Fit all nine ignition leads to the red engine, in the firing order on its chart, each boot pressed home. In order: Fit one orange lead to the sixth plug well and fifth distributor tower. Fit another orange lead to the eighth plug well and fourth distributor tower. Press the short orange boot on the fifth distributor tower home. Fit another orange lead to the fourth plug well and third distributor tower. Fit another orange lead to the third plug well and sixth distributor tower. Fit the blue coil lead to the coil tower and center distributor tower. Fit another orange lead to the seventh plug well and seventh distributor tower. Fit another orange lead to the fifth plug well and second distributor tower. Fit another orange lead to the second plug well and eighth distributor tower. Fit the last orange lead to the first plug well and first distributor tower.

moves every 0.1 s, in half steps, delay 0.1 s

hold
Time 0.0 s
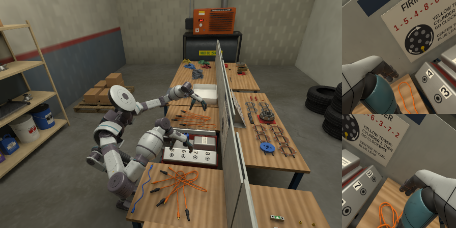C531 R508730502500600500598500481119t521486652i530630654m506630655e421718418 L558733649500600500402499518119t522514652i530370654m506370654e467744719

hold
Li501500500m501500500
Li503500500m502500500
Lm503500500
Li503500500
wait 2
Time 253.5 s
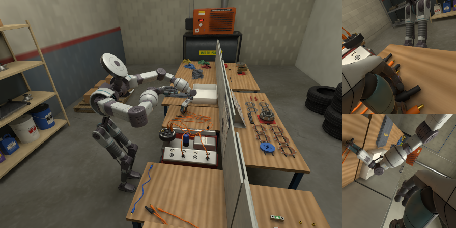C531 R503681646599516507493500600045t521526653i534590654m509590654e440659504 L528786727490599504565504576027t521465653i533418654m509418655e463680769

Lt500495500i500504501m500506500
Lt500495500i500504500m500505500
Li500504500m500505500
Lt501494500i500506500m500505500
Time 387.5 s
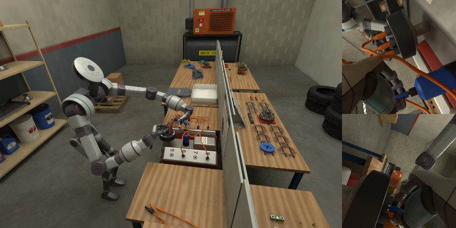C531 R479747590587517546456484589007t520543653i535571655m509571654e346778510 L524748585528519406595506529006t522457652i532429655m509432654e441705691

L508526502
L508530502t507452475i495528487m497525486
L508534502
L508536502
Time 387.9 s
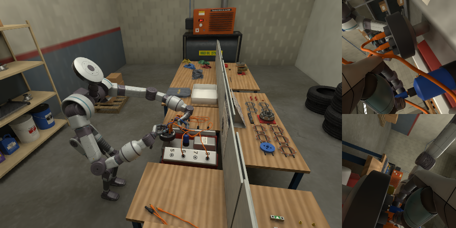C531 R479747590587517546456484589007t520543653i535571655m509571654e346778510 L524749585528519406595506529006t521457652i531429655m508432654e441706690

L508536502
hold
hold
hold
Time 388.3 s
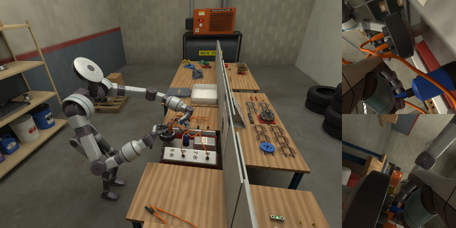C531 R479747590587517546456484589007t520543653i535571655m509571654e346778510 L524750585528519406595506529006t520457652i531429655m508431655e441706690

L512526504500498508500
L514526506498498512500
L512528510492498506500
L508528512488498494500
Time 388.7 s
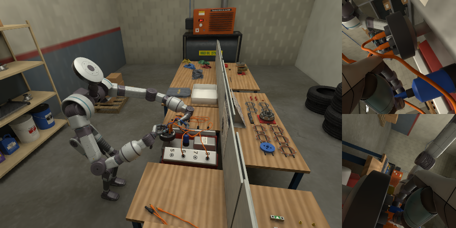C531 R479747590587517546456484589007t520543653i535571655m509571654e346778510 L524750585527517405595511529006t520456652i531429655m508430656e441708688

L504528512492498486500e491510516
L500526508503498482500
L500524504515498484500
L500524500522498491500
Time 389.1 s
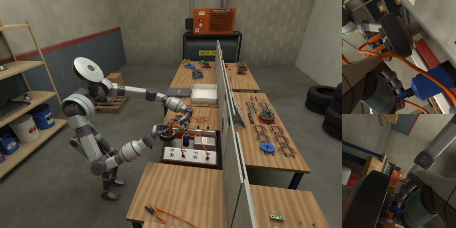C531 R479747590587517546456484588007t520543653i535571655m509570654e346777510 L523750585529514405595501530006t520457652i531429655m508431655e440707692

L504522496522498503500t508451474i497530486m498526484
L510522494520500513500
L514524498509500518500
L518526503499498520500
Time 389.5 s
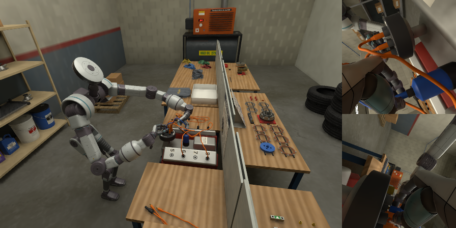C531 R479747590587517546456484589007t520543653i535571655m509571654e346777510 L524750585527526408595504529006t521457652i532429655m509432655e442702690

L514530506492498512500
L512530508488498500500
L508530508492496494500
L506528506498496490500
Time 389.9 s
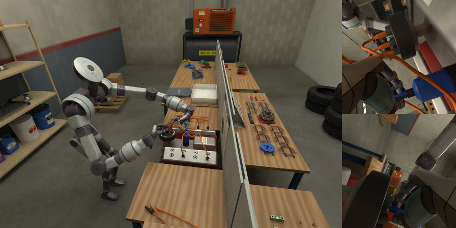C531 R479747590587517546456484589007t520543653i535571655m509571654e346778510 L524750585527520406595509529006t520456652i532429655m509430655e441706689

L506528504502498492500
hold
hold
hold
Rt505533487i496482493m498485493
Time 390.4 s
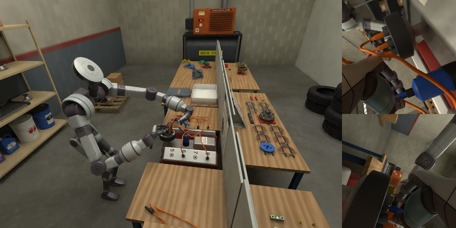C531 R479747590587517546456484589007t520543653i535571655m509570654e346777510 L524750585528519406595506529006t520456652i532429655m509431655e441706690

R506508498t507548475i494475488m498477487
R506512498t508550473i494473487m498476486
R506514498
R506518496i492474488
R508518496i495472487
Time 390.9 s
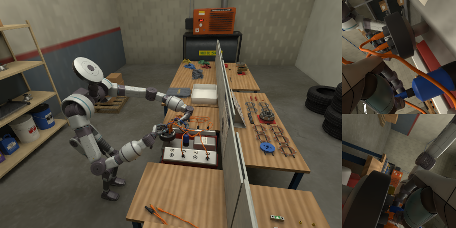C531 R478747590587517546456484588005t519545653i532572655m507570654e346778510 L524750585528519406595506530006t520456652i532429655m509431655e441706690

R508520496
R508524496
R508528496
R508530494
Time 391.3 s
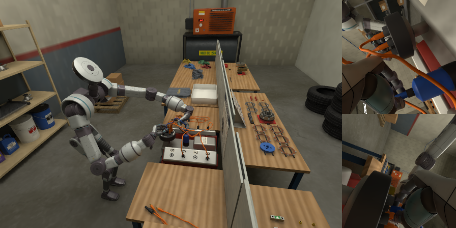C531 R478747590587516546456483588005t518546652i535571655m507571655e346778511 L523750585528519406595506530006t520456652i532429655m509431655e441706690

R508532494
R508532494
hold
hold
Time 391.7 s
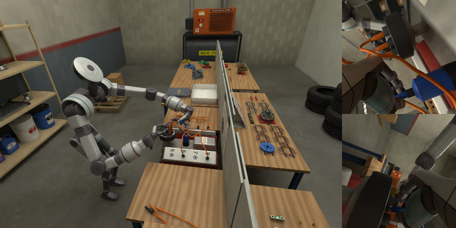C531 R478748590587516546456483588004t516547652i535571655m507572655e345778511 L523750585528519406595506530006t520456652i532429655m509431655e441706689

R510530490504500506500e494508512
R510530488510500506500
R506532486508500498500
R502532488502502488500
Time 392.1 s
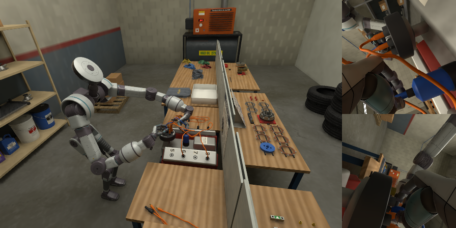C531 R479748590587515548456477587004t515548651i536571655m507573656e344780514 L523750585528519406595506530006t520456652i532429655m509431655e441706689

R498530494490502486500m499472484
R498528498480502489500
R502526500476500499500
R506526502478500509500
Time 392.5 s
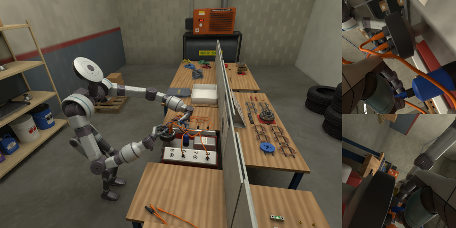C531 R478748590588510546455486588005t516547652i536571655m509572656e344779513 L523750585528519406595506530006t520456652i532429655m509431655e441706690

R510524500483500517500t512548474
R514526496493500524500
R516528493505500520500
R516530489512500514500
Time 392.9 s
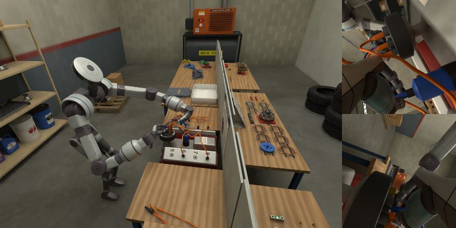C531 R479748591586523546456486589004t516547652i536571655m509572656e349776509 L523750585528519406595506530006t520456652i532429655m509431655e441706690

R510532486512502500500
R506532486508502490500
R504526492498502488500
R502524494490502494500
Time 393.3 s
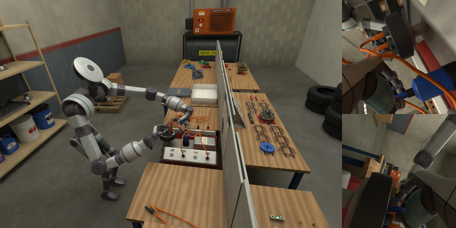C531 R479749590586517548456478587004t516548652i536572655m509573656e346779513 L523750585528519406595506530006t520456652i532429655m509431655e441706690

hold
R504522494494500500500
hold
hold
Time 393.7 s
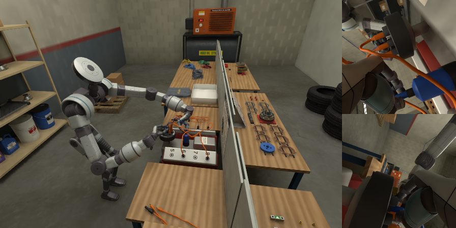C531 R479749590587517547456482588004t517548652i536572655m509572656e346778512 L523750585528519406595506530006t520456652i532429655m509431655e441706690

R502516496 L504518502
R500508500 L502508500
R500500500 L502502500
R500496500 L502496500
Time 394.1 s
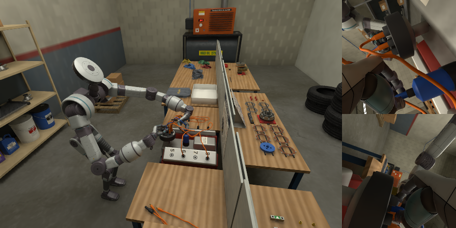C531 R479749590587518547456482588004t517547652i536571655m509572656e346778511 L523750585528520406595506530006t521456653i533429655m509431655e441705692

R500496500 L502496500
hold
hold
hold
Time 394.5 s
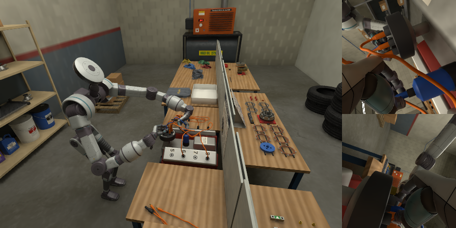C531 R479748590586519546456483588004t518547652i537572655m510572656e346778510 L524749585528521406595506530006t522456653i533429655m510431655e441705692

R498500500t510547475i492473488 L500500500t506452476i495528488m497526485
R496502498t508535484i493479491m497480489 L500502504t504463484i497521491m498518490
R482496491t505510496i497495497m499495495 L495496516t501487496i499505497m499502496
R466488485t504492501i501505499m500506498e472506489 L491492532t499505500i500493499m500491499
R453480478t503489501i500506498m501507498 L486484546t498507500i500492499m497490499
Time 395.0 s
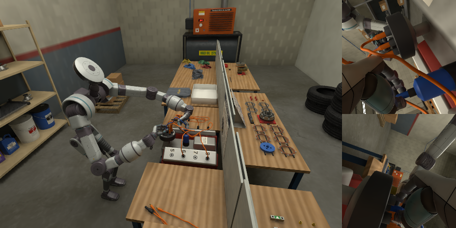C531 R478747589587518546456483588009t521545652i534575655m509575655e345778510 L524749586528520406595506530009t523456653i534426655m510427655e440704695

R441478472t501489501i500506499m501506499 L480476555t498509500i499493499m499492499e488482556
R439472470t500493501i500504500m500504500 L480468549t499506501i499496500m499496500
R437464466t500498500i500501500m500501500 L486468548t500501500i499499500m500499500
R451438470t500501500m500499500 L490464546i500501500m500501500
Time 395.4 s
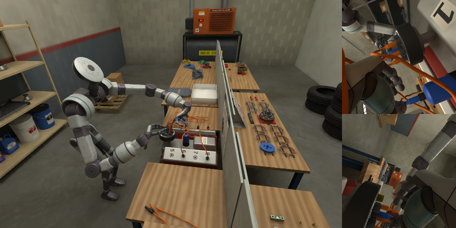C531 R464741583587518546456484589024t522536653i534580654m509580654e334777502 L520742598529520406595506530024t521464653i534420654m509420654e437700707

R469410483i500499500 L489454544t500499500
R486394494e539472471 L489440536
R496392500 L491432528
R500406500 L495426518
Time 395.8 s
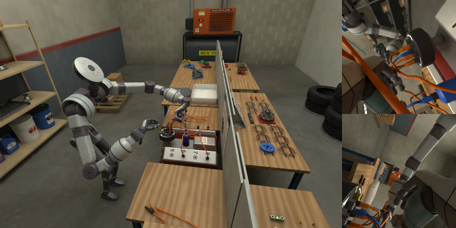C531 R460720580587518546456484588022t522537653i534579654m509579654e341771495 L518730605529520406595505531022t521463653i534421654m509421654e434694716

R500428498 L498426512
R500460500 L496422508e499458516
L496422510
R500500502 L496420512
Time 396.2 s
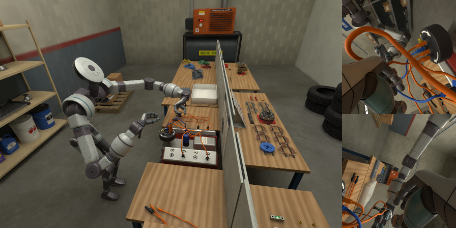C531 R460710580587519546456484588022t522537653i534579654m509579654e347767492 L517714607529520406595505531022t521463653i534421654m509421654e433686720

L498422512
L498426512
L498436512
L498460510
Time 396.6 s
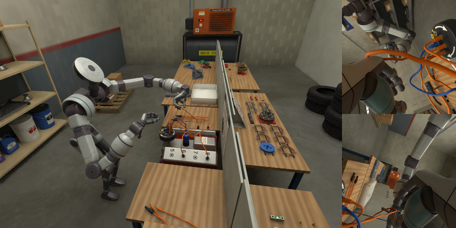C531 R460710580587518546456483588022t522537653i534579654m509579654e347767493 L517700608530519406595505531022t521463653i534421654m509421654e432681723

hold
L498498504
hold
hold
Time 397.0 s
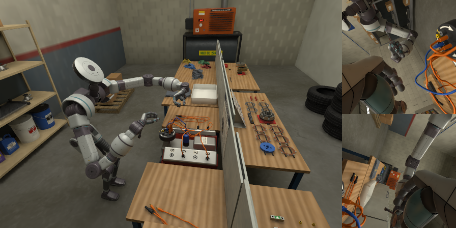C531 R460710581587518546456484588022t522537653i534579654m509579654e347767493 L516697610529520406595506530022t521463653i534421654m509421654e432680723

hold
L500502498
R498498498 L498502498
hold
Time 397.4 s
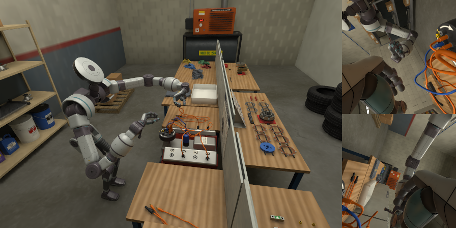C531 R460710580587518546456484588022t522537653i534579654m509579654e346767493 L516697609528520406595506530022t521463653i534421654m509421654e433680723

hold
hold
L498496502508496506500t500502500i500498500m500498500
L496490504516490513500t500505500i500494500m500494500
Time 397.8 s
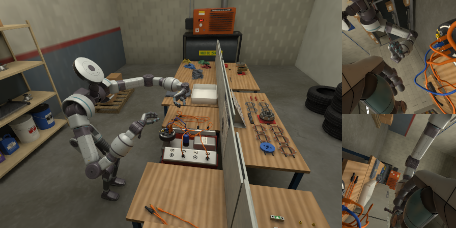C531 R460710580587518546456483588022t522537653i534579654m509579654e346767492 L516698609529522407595507531023t521464653i534421654m509420654e432679723

L492482504521486519500t500509500i500491500m500491500e487452520
L490482504525484521500t500510500i500490500m500491500
L492480506527484521500
L494484506527484521500
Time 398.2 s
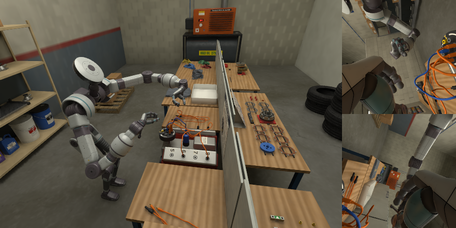C531 R460710580587518546456484588022t522537653i534579654m509579654e346767493 L515695610534542416589514543043t521474653i534410654m509410654e430669727

L494482504525484523500
L492484504525484523500
L494484504525484521500
L494482502527484521500
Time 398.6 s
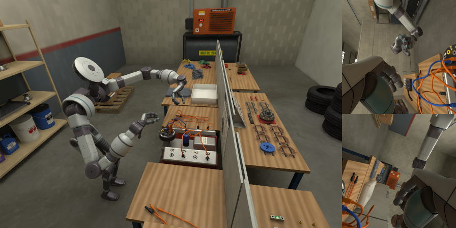C531 R460710580587518546456484588022t522537653i534579654m509579654e346767493 L514692612535562430581518556045t521475653i534409654m509410654e429659727

L494482502527484521500
L494482502527482521500
L496484502525482521500
L494482502525484523500
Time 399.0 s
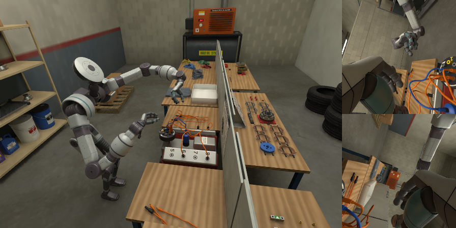C531 R460710580587518546456484588022t522537653i534579654m509579654e346767493 L512689613532579448570518569045t521475653i534409654m509410654e429648724

L496484502525484523500
L496484502527484521500e501444464
L496486502527484521500
L496484502527484521500
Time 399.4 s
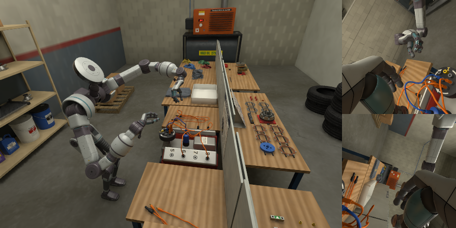C531 R460710580587518546456483588022t522537653i534579654m509579654e346767492 L511687614524590465560515579045t521475653i534409654m509410654e429640719

L498482502525484521500
L496486502525482521500
L498488502527482521500
L498488502525484521500
